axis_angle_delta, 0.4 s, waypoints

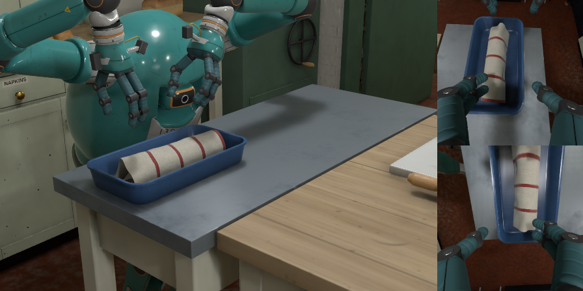R 417 -401 145, 1 10 -100, 100 2 1, 74, tips 0 -46 145, 12 45 146, -12 45 146. L 416 -222 144, 1 -56 -83, -100 -1 0, 74, tips 0 46 146, 12 -45 147, -12 -45 147. Base. Camera 1376 -1103 521, -65 67 -36, 72 70 -2

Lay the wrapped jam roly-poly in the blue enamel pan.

done
